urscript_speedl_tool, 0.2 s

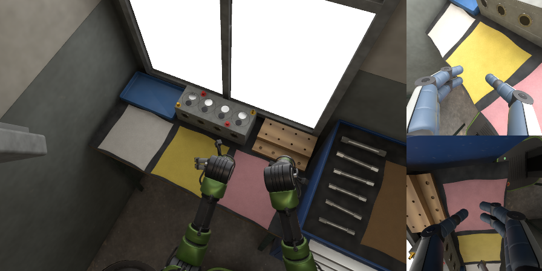R 184 1070 333, 0 100 -1, -46 -1 -89, 20, tips 0 -19 145, 12 18 147, -12 18 146. L -70 1103 427, -51 76 39, 86 44 26, 40, tips 0 29 146, 12 -28 147, -12 -28 147. Base. Camera 1247, -6 90 44, 100 7 0

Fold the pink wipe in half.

speedl(in_tool([0.000, 0.000, 0.000, 0.00, 0.00, 0.00]), a=5) # right
rq_move(214) # right
set_thumb([0.000, 0.000, 0.000]) # right
set_index([0.000, 0.000, 0.000]) # right
set_middle([0.000, 0.000, 0.000]) # right
speedl(in_tool([-0.044, 0.067, -0.020, -0.24, -0.63, -0.85]), a=5) # left
rq_move(174) # left
set_thumb([0.000, 0.000, 0.000]) # left
set_index([0.000, 0.000, 0.000]) # left
set_middle([0.000, 0.000, 0.000]) # left
set_base([0.000, 0.000, 0.00])
